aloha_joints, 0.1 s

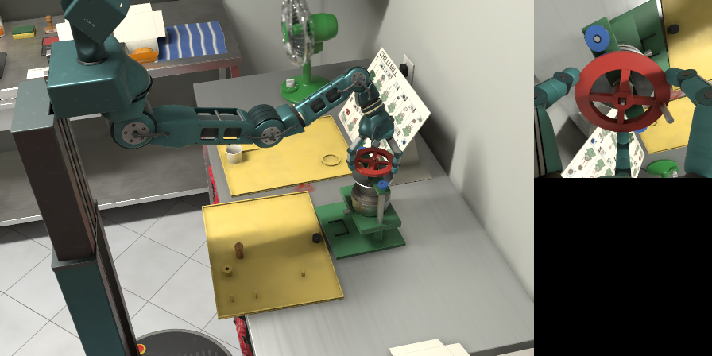R joints -8 66 49 -33 -91 -129, 697 27 257, 0 0 -100, -64 77 0, 113, tips 0 -66 153, 55 32 153, -56 32 152. Torso joints 733. Base. Camera 179 -1266 1356, 13 75 -64, 98 -20 -4
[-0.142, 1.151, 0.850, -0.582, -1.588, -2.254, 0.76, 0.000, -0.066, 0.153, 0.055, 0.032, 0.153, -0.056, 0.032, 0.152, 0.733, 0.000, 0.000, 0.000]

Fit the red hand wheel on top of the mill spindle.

[-0.142, 1.143, 0.851, -0.581, -1.582, -2.251, 0.66, 0.000, -0.055, 0.153, 0.038, 0.024, 0.153, -0.040, 0.023, 0.152, 0.734, 0.000, 0.000, 0.000]
